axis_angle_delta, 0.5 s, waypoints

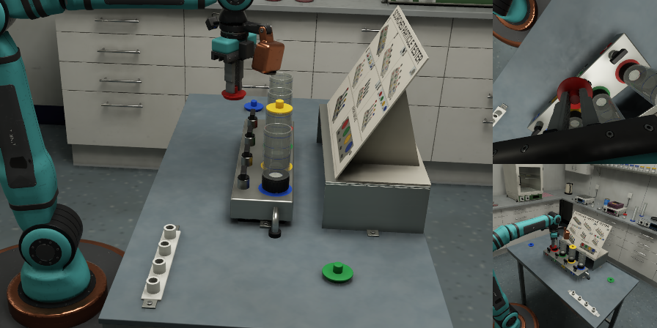R 431 280 205, 0 0 -100, 3 100 0, 16. Base. Camera 1332 -956 753, -51 74 -44, 81 58 2

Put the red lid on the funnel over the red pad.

position: 3.2 12.2 4.2; rotation: 0.07 0.04 1.00 7.3; gripper: 0.0
base: 0.0 0.0 0.0
